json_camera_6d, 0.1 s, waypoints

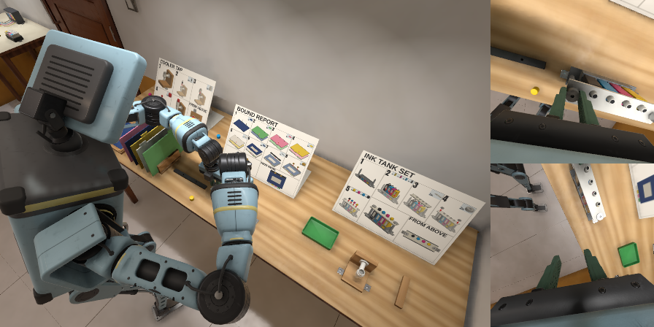R -30 138 851, 1 63 77, 73 -53 43, 44. L -127 90 1128, 1 65 76, 87 37 -33, 23. Base. Camera 1037, -1 -63 -77
{"right": {"position": [-0.030, 0.138, 0.851], "rotation": [-0.681, -0.564, 0.467, 0.732, -0.529, 0.428], "gripper": 0.044}, "left": {"position": [-0.127, 0.090, 1.128], "rotation": [0.499, -0.661, 0.560, 0.866, 0.375, -0.330], "gripper": 0.023}, "base": [0.000, 0.000, 0.000]}

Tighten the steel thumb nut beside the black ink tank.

{"right": {"position": [-0.031, 0.138, 0.851], "rotation": [-0.672, -0.570, 0.473, 0.741, -0.518, 0.428], "gripper": 0.044}, "left": {"position": [-0.128, 0.091, 1.129], "rotation": [0.933, -0.278, 0.229, 0.360, 0.710, -0.606], "gripper": 0.017}, "base": [0.000, 0.000, 0.000]}
